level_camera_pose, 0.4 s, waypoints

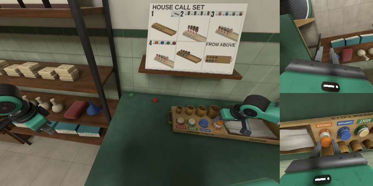R 453 506 362, 1 94 35, -100 -1 5, 36. L -389 416 250, -1 99 13, -88 -7 47, 24. Base. Head -8 40. Camera 1416, 0 64 77, 100 0 0
R613626340501594535400499505036 L403604312499599513412493547024 B500500500 E500500

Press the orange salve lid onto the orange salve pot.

R614628340502594535400500505026 L403604313
